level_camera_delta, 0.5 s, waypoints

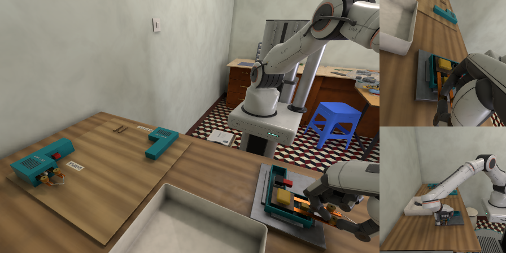R 322 392 237, -1 100 1, -61 -1 79, 1, tips 23 50 154, 26 80 156, 9 64 89, -15 61 79, -32 60 72. Base. Camera 433, 0 51 86, 100 0 0

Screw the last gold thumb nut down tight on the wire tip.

R501500501500492500499t504516493i503485492m500500500r501500499l501500500 B500500500
